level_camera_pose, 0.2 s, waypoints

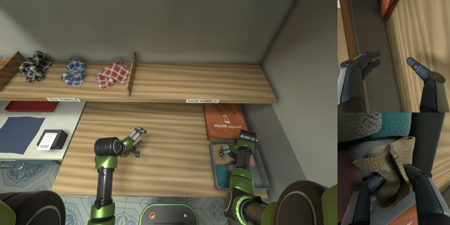R 338 935 347, -51 86 1, -86 -51 1, 9, tips 0 -14 144, 12 12 146, -12 12 146. L -144 737 369, 50 49 71, -28 87 -41, 56, tips 0 37 145, 12 -36 146, -12 -36 146. Base. Head 0 54. Camera 968, 0 81 58, 100 0 0
R585734337449586501414449501009t500500500i500500500m500500500 L464684342550549571472587459056t500500500i500500500m500500500 B500500500 E500500

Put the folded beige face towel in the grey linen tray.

R586734337466594500406466501056t500469503i500532502m500532502 Lt500501500
